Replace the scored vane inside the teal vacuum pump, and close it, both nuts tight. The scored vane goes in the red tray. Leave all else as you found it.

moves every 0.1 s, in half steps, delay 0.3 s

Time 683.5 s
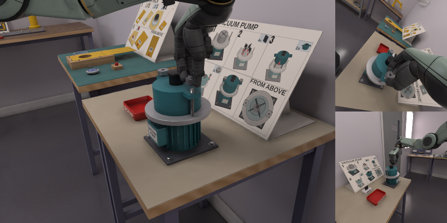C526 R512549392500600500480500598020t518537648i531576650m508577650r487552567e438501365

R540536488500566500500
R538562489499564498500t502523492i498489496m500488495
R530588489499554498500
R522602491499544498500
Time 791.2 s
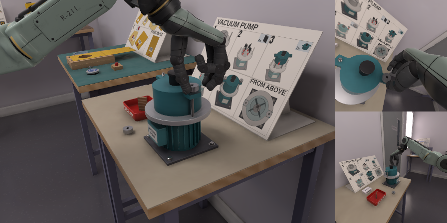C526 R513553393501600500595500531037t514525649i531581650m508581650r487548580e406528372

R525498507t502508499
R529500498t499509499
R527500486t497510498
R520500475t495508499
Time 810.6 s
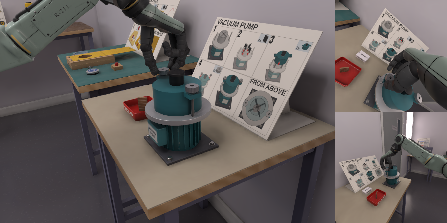C526 R495553427500600500588500548038t519524649i531581649m508581649r487548579e398531382

R532502501t497513499
R532500487t495514498
R524500476t492509498
R514500469t489504499
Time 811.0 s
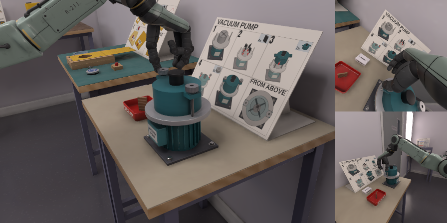C526 R500553432500600500588500548033t526529649i531581649m508581650r487549580e402529384

R501502468t492498500
R488502474t495495501
R482502480t498493501
R476502488t500491502
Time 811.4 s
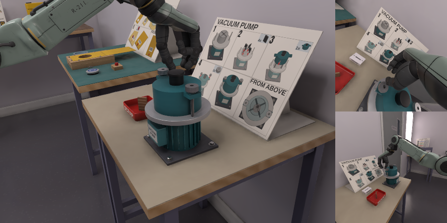C526 R503553426500600500588500547022t517540647i531581649m508581650r487549580e403528382

R470502496t502491502
R461502503t505490502
R463502509t507492502
R479500508t507496501
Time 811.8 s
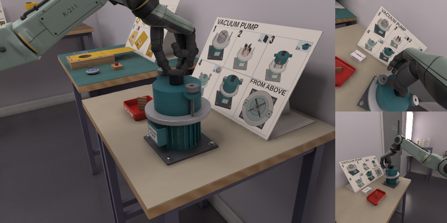C526 R499553423500600500588500548027t513535648i531581649m508581650r487549580e399531380

Rt503501500
R502500499t500503499
hold
hold
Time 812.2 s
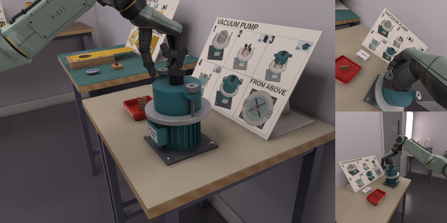C526 R494554424500600500588500548035t520528649i531581649m508581650r487549580e396532380

R507498517t500501500
R514500533
R518500534
R520500525t502507499
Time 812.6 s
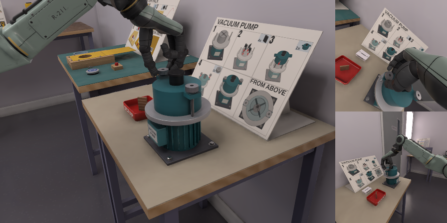C526 R494553425500600500588500548033t519530649i531581649m508581650r487549580e396532380

R527500515t500510499
R531502506t498513498
R531500491t495513498
R527502480t493509498
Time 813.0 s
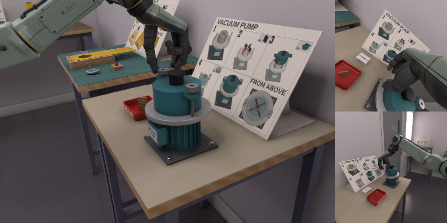C526 R498553431499600500588501548039t524523650i531581649m508581650r487549580e400529384

R518500470t489506498
R505500467t490500500
R492502471t493495501
R483502478t497493501
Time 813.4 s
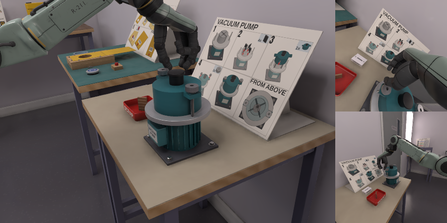C526 R503553428500600500588500547022t521540647i531581649m508581650r487549580e404528383

R477502486t500492501
R472502496t502491502
R473500508t504492502
R475502514t506493502
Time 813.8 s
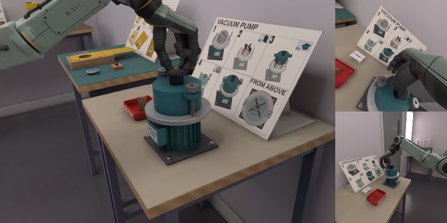C526 R501554423500600500588500548026t513537647i531581649m508581650r487549580e401530380

R476502509t508496501
R480502502498496501500t509500501
R489500497498470501500t505502500
R499500496500442500500t501503500
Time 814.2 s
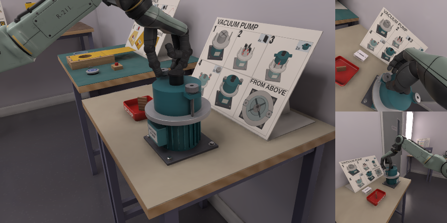C526 R495554424500600500588500548035t517527649i531581649m508581650r487549580e397532380

R503500497501428502500t499503499
R502500499501422502500
R502498499502420501500
R500498500502420501500
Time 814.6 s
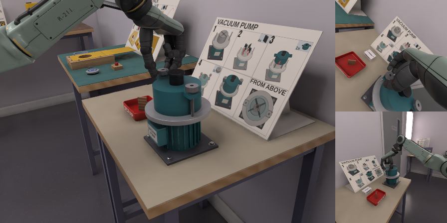C526 R494554424500600499564501576033t521530649i531581649m508581650r487549580e401530378

R500498500500418500500t499500500
R502498499500416500500
R502498499501416502500
R502498499501418502500
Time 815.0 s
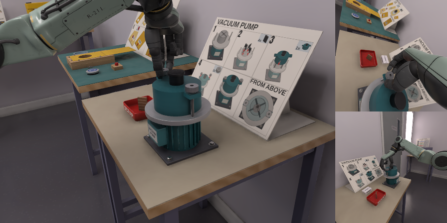C526 R494554424501600499508501600031t520531648i531581649m508581650r487549580e415522378

R501496502501440502500
R500496500499474502500
hold
hold
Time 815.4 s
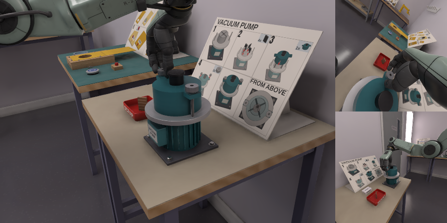C526 R494554424500600500453500588031t519531648i531581649m508581650r487549580e429508382

Ri500501500
R501500502t500503500i500498500m500497500
Rt500504500i500497500m500496500
Rt500504500m500496500
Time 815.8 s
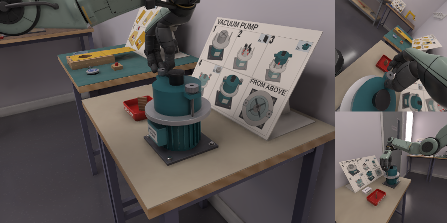C526 R494554424500600500451500587032t519531648i531581649m508581650r487549580e430507382

Rt500504500i500497500m500496500
Rt500499500i500497500m500495500
Ri500497501m500501500
Ri500496501m500501500
Ri500499500
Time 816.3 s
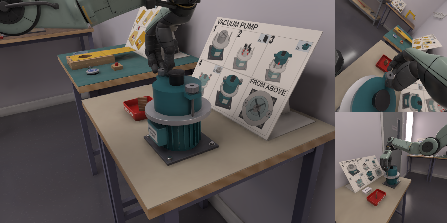C526 R494554424500600500451500587024t519534649i531578650m508577650r487549580e430507382

Rt501510498i499497498m500494498r500500499
Rt501516496i499494497m499491497r500500496
R500500500499522498500t501512497i499495498m499493498
R500500500499556498500t501513497i499494499m499493498r500500496
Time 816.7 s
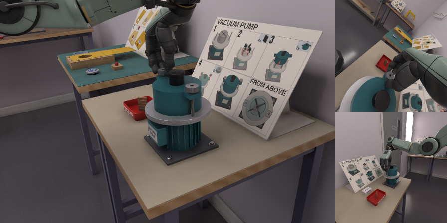C526 R494554424500600500451500587024t519533648i531576650m508577650r487549580e430507382

R500500500502576499500t501516496i499492498m500491497r500500497
R500502500502584499500t501519494i498491497m500490496r500500497
R500502500500586500500t501521494i498490497m500489496r500500497
R500502500500584500500t501523492i498489496m499488495r500501497
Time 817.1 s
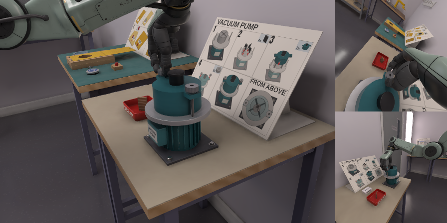C526 R494554424500600499484501599021t520535648i531575650m508576650r487549575e422516379

R500502500499580498500r500501497
R500502500499578498500r500501497
R500502500499576498500r500501497
R502500499500574500500
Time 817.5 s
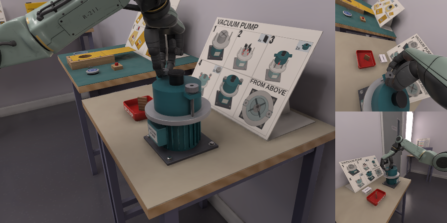C526 R494554424500600500547501588020t520536648i531575649m508575650r487549571e406527377

R502500499500572500500
R502502499499570498500t501523493r500501499
R502500499499570498500
R502500499500570500500
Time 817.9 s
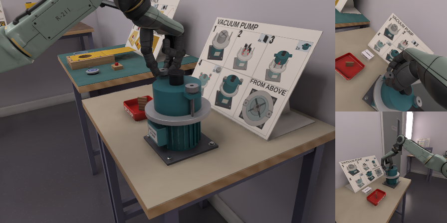C526 R494554424499600500588500548020t520536648i531575649m507575649r487550568e396532380

R502500499498546501500
R502500499498518499500
hold
hold
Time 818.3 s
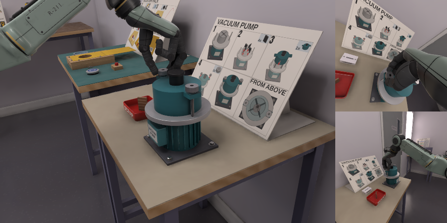C526 R494554424500600500600500504020t520535648i531575649m507575649r487551567e393533384

R501500498501530502500
R501500498501562502500
R502502499498576501500t500524492i498490497
R500500500498580501500
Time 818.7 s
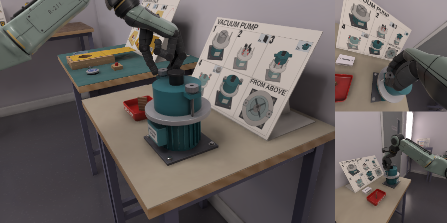C526 R494554424500600500600500492020t520535648i531575649m507575649r487551567e393532386

R499500498500578500500
R501500498498552501500
R501500498498520501500
hold
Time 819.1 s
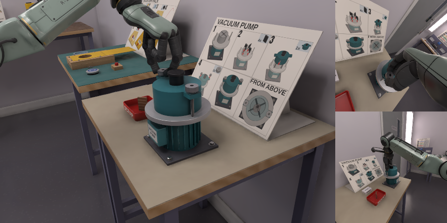C526 R494554424501600501578500438020t519535648i530575649m507575649r487551567e400527395

hold
Rt500515496i499494498m500494497
R499500498501494502500t500503500i500499500m500499500
R499500498501486502500t500499500i500501500m500501500
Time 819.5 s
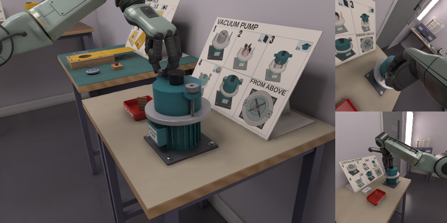C526 R494554424501600500572499431020t519535648i530575649m507575649r487551567e401526397

R499500498500476500500
R499502498500452500500t499500500i500501500m500501500
R500502500500430500500t499500500i500501500m500502500
R499500498500424500500t499498500i500503500m500503500
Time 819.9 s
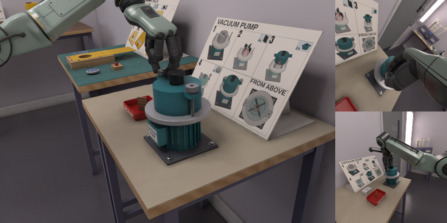C526 R494554424500600500579500438024t520533649i530576649m507576650r487551567e400527395

R499500498500424500500t499498499
R500500500502426499500
R500500500502426499500t500500499m500502500r500499504
R500500500502426499500t501501500i500501500r500499506
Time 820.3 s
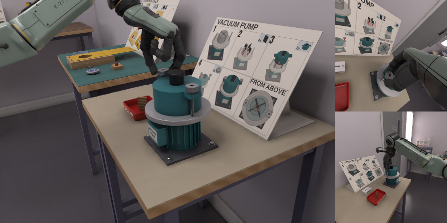C526 R494554424500600499599500488028t519531649i530579649m507578650r487551567e394532387

R500500500502434499500m501502500r500499508
R500498500502462499500i500502500r500499507
Rr500499506
R499500502502498501500r500499504
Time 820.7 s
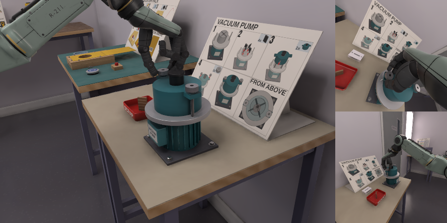C526 R494554424500600499591500541030t519531648i530580649m507580650r487550573e395533381

hold
hold
Rm500498500
Rt500504500i500497500m500495500
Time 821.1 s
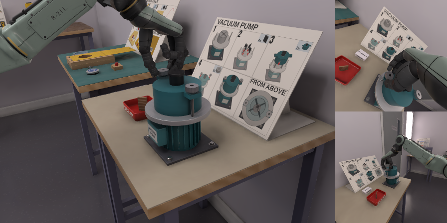C526 R494554424500600500589500546031t519531648i530581649m508581650r487549579e395532380

hold
Ri500497500m500495500
Rt500498500i500497500m500495500
Ri500497500m500501500
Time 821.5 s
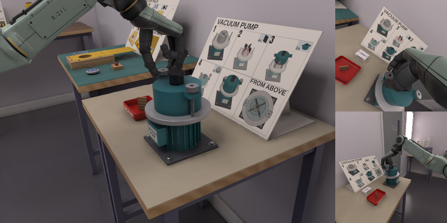C526 R494554424500600500589500546026t519533648i530579649m508577650r487549579e395532380

Ri500497500
Ri500496500m500501499
Rt500504499i500499500m500497499
Rt501513498i499496499m500493498r500500497
Rt502521494i499491497m499489496r500500496
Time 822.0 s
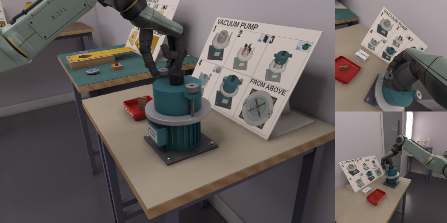C526 R494554424500600500589500546026t519531648i531576650m508577650r487549579e395532380

Rt501516496i499493497m499492497
R500500500500506500500t501516496i499492498m499491497r500500497
R500500500500534500500t501516496i499492498r500500497
R500500500500560500500i499491498m500491497r500500497
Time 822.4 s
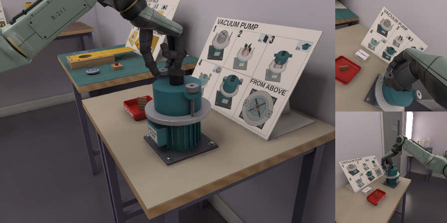C526 R494554424500600500589500546021t520535648i531575649m508575649r487549576e395532380

R500500500498570501500t502519494m500490496r500501497
R500500500498574501500t503521494i498490497m500489496r500501497
R500500500498574499500t503523493i498489496m500488495r500501497
R500500500499556498500r500501497
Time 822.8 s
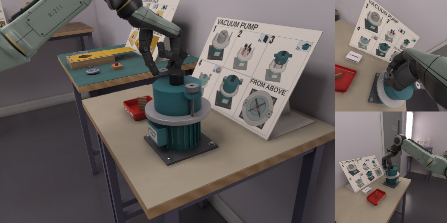C526 R494554424500600500600500510020t519535648i531575650m508574649r487549572e393533384

R500500500500526500500m499488495
Rr500501498
hold
hold
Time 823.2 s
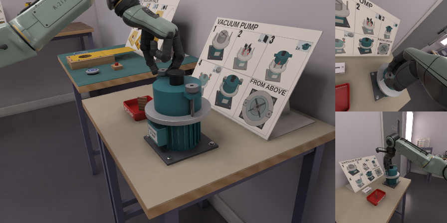C526 R494554424500600500595500470020t518535648i531574649m509574649r487551569e395531389

R500500500498536501500
R500500500500570500500
R500500500500582500500
R500500500498584501500
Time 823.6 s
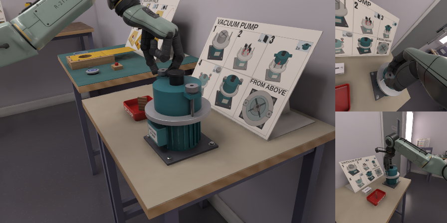C526 R494554424500600500592500460020t518535648i531574649m508574649r487551568e396530391

R499500498498576501500t506524493r500501500
R499498498500546500500
Rt509523492i498491497m499487494
hold
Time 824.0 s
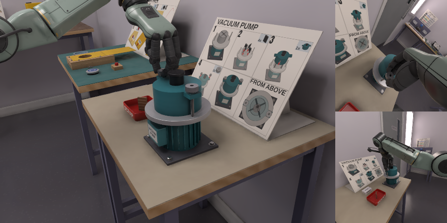C526 R494554424501600500552499415020t515535648i531573649m508575650r487551567e406521401

Rt511524492m499486494
Rt507517496i498494498m500490496
Rt502505499i499498499m500497499
Rt499500500i500501500m500501500
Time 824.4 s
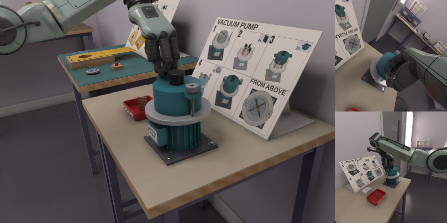C526 R494554424500600500547500412020t515535648i531573649m508575650r487552567e407520402

Rt500499500m500501500
Rm500501500
Rt501500500i500501500m500501500
Rt500497500i500503500m500503500
Rt502495500i500507500m500506500r500498504
Rt504495500i499507500r500499506
Rt504499501r500499506
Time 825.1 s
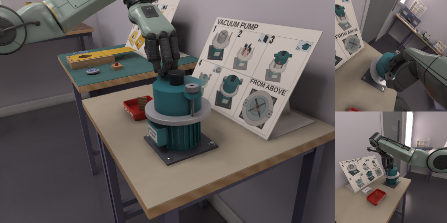C526 R494554424500600500546500411024t514533648i531576649m508577650r487552567e407520402

Rm501502500r500499507
hold
Rt501501500i500500501r500498505
hold
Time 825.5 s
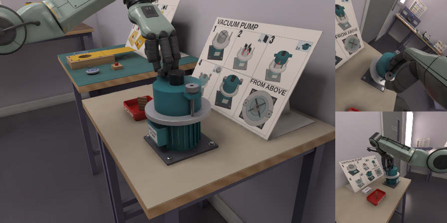C526 R494554424500600500546500411035t518528648i531583649m508582650r487551574e407520402

Rm500502501
R502498499
R502484499500494500500
R501470498500484500500m500502500
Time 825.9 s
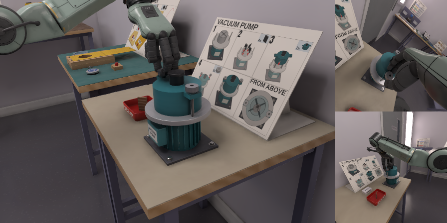C526 R494554424501600500546500411034t519530649i531583650m508582650r487548579e407520402

R501460496501464502500m500501500
R504454491501446502500m500499500
R508460483500436500500m500499500
R510472478500432500500
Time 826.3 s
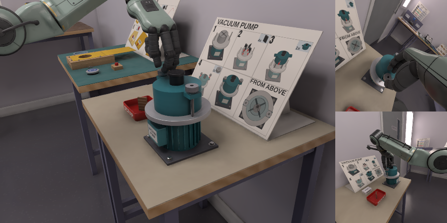C526 R494548424500600500559500419035t519530649i531583650m508584650r487548579e406521401

R511480474500430500500
R513484473500430500500
R514490471500432500500
R514494471502430499500
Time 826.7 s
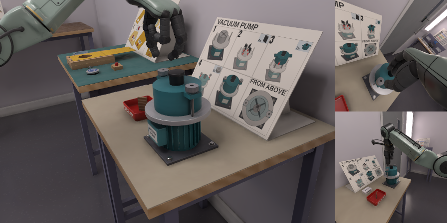C526 R496541419500600499591500458034t519530649i531583650m508583650r487548579e402527392

R514496471502430499500
R514500469502430499500
R516502468502430499500
R516504468502432501500
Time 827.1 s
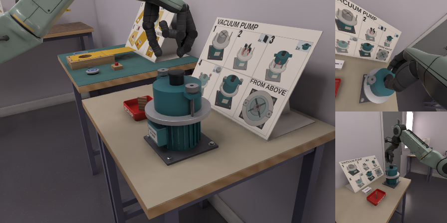C526 R499539413500600499599500511034t519530649i531583650m508583650r487548579e402529382

R516506470501432502500
R516506470501430502500
R516508468502430501500
R514508469502430501500
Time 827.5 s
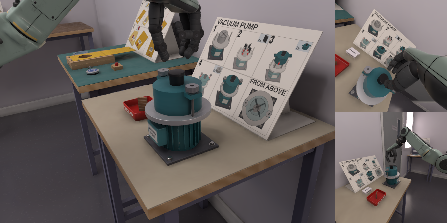C526 R503540406500600499580500560034t519530649i531583650m508583650r487548579e409526374

R514510471501430502500
R515512473501430502500
R513512473501432502500
R512512476500434500500
